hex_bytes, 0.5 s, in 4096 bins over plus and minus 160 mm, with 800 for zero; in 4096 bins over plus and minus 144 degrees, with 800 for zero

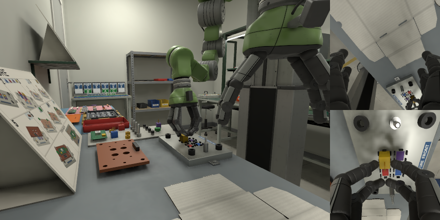R 69 172 585, 8 98 -18, 93 0 38, 20, tips 19 -18 146, 18 18 146, -18 8 142, -18 -8 143. L 165 54 272, 0 100 0, -98 0 19, 126, tips 18 74 147, 18 -74 147, -18 -74 147, -18 74 147. Base. Camera 228, 0 16 99, 100 1 0

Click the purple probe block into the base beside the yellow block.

97781C5E17E881477FB9E8007BD80B8008417FB8008AC82680075E823800800800800800800000800800800800800800800800800800800800800800800
